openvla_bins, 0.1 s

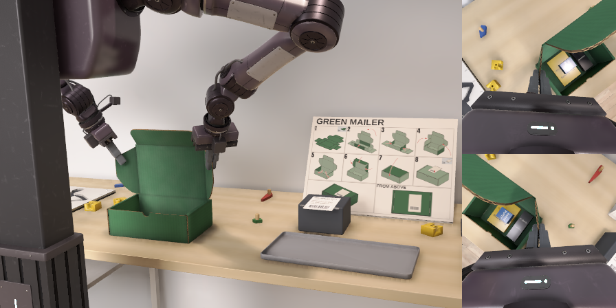R -54 27 1452, -13 75 65, 94 -12 33, 2. L -314 16 1552, 48 77 41, 46 17 -87, 2. Base. Camera 492, -3 -98 -19

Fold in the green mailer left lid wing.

125 128 127 130 142 131 0 130 129 125 130 114 124 0 128 128 128
